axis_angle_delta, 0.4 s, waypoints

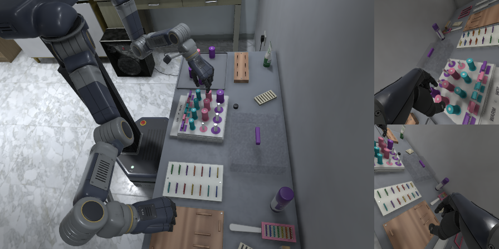R 372 -631 247, 0 0 -100, 92 40 0, 17, tips 15 24 124, 15 69 126, 6 44 74, -10 40 66, -21 39 60. L 440 -74 150, 1 0 -100, -77 64 -1, 27, tips 15 -18 125, 15 -76 126, 6 -44 73, -10 -41 64, -22 -39 59. Base. Camera 529 -756 881, -15 55 -82, 99 9 -12

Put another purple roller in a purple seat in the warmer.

right position: 0.0 -0.1 0.0; gripper: 1.7; thumb: 0.0 0.0 0.0; index: 0.0 0.0 0.0; middle: 0.0 0.0 -0.1; ring: 0.0 0.0 0.0; little: 0.0 0.0 0.0
left position: -1.8 14.6 -3.2; rotation: 0.61 0.79 0.00 0.8; thumb: 0.0 0.0 0.0; index: 0.0 0.0 0.0; middle: 0.0 0.0 0.1; ring: 0.0 0.1 0.2; little: 0.0 0.1 0.1
base: 0.0 0.0 0.0
